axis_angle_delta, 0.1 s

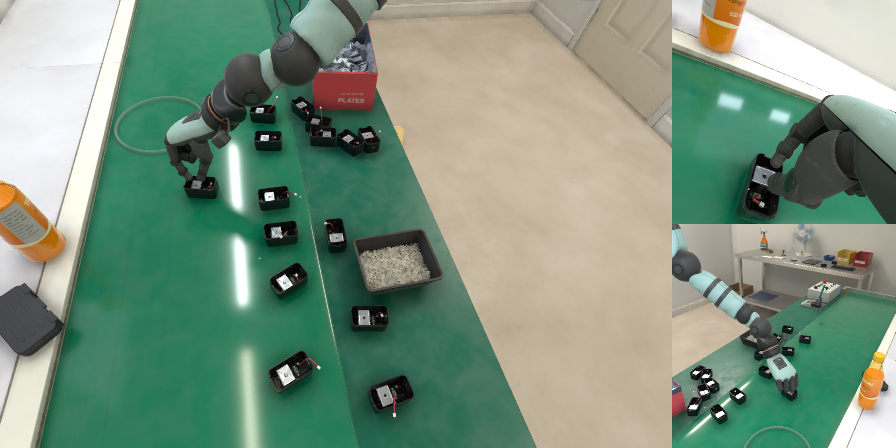R 473 -244 802, 13 0 -99, 47 -88 6, 0, tips 15 35 125, 21 56 126, 5 44 74, -11 40 66, -27 38 60. Base. Camera 700 256 1331, -48 -33 -81, -63 78 5

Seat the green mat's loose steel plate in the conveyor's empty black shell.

position: -0.4 -0.2 1.6; gripper: 0.2; thumb: 0.0 -0.2 0.0; index: 0.0 0.3 0.0; middle: 0.0 0.0 0.0; ring: 0.0 0.0 0.0; little: 0.0 0.0 0.0
base: 0.0 0.0 0.0
